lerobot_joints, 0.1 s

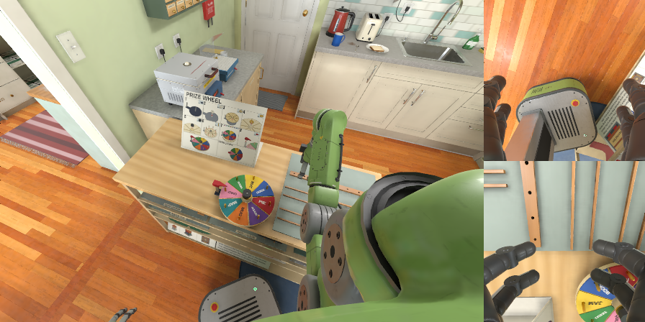R joints 34 -19 85 45 124 144 -52, 425 -400 1000, 1 0 -100, -78 62 0, 60, tips 18 -38 138, 18 38 139, -18 38 139, -18 -38 138. L joints 69 -13 -10 104 151 95 -115, 163 428 688, 0 0 -100, 95 -30 0, 126, tips 18 74 147, 18 -74 147, -18 -74 147, -18 74 147. Torso joints 775. Base. Head -20 52. Camera 102 9 1618, 58 -23 -79, -34 -94 2
{"right_j1.pos": 33.9, "right_j2.pos": -18.8, "right_j3.pos": 84.7, "right_j4.pos": 44.7, "right_j5.pos": 124.4, "right_j6.pos": 144.2, "right_j7.pos": -51.8, "right_grip.pos": 47, "right_thumb_x.pos": 18.2, "right_thumb_y.pos": -37.5, "right_thumb_z.pos": 138.1, "right_index_x.pos": 18.4, "right_index_y.pos": 38.1, "right_index_z.pos": 138.7, "right_middle_x.pos": -18.4, "right_middle_y.pos": 38.1, "right_middle_z.pos": 138.6, "right_ring_x.pos": -18.4, "right_ring_y.pos": -37.7, "right_ring_z.pos": 138.5, "left_j1.pos": 69.0, "left_j2.pos": -13.2, "left_j3.pos": -9.8, "left_j4.pos": 103.9, "left_j5.pos": 151.0, "left_j6.pos": 95.4, "left_j7.pos": -115.5, "left_grip.pos": 100, "left_thumb_x.pos": 18.4, "left_thumb_y.pos": 74.0, "left_thumb_z.pos": 146.6, "left_index_x.pos": 18.4, "left_index_y.pos": -74.1, "left_index_z.pos": 146.5, "left_middle_x.pos": -18.4, "left_middle_y.pos": -74.0, "left_middle_z.pos": 146.6, "left_ring_x.pos": -18.4, "left_ring_y.pos": 74.1, "left_ring_z.pos": 146.5, "t1.pos": 775.1, "forward.pos": 0.0, "left.pos": 0.0, "turn_left.pos": 0.0, "pan.pos": -20.0, "tilt.pos": 52.1}

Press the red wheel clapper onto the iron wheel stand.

{"done": true}
